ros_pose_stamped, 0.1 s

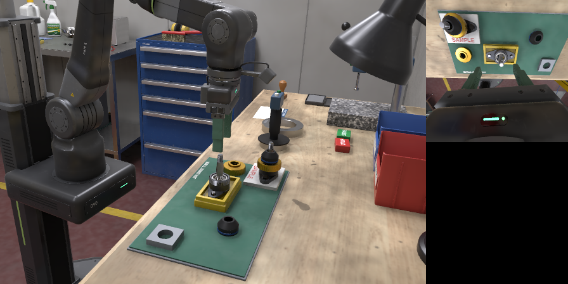R 562 -71 140, 0 0 -100, 25 -97 0, 72. Camera 904 -777 457, -42 82 -38, 88 47 3
pose: {position: {x: 0.5616, y: -0.0713, z: 0.1398}, orientation: {x: -0.992, y: -0.127, z: 0.002, w: 0.000}}
gripper: {position: 0.0717}

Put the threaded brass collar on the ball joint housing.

pose: {position: {x: 0.5560, y: -0.0399, z: 0.1331}, orientation: {x: -0.985, y: -0.174, z: 0.002, w: 0.001}}
